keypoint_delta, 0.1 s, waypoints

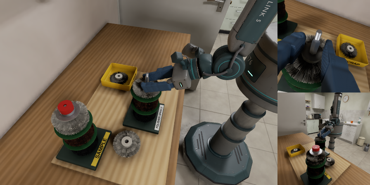R 34 381 414, -85 47 23, 25 -2 97, 33. Camera 1443, 1 74 67, 100 -1 0

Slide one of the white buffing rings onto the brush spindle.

R500501500498502490502502510
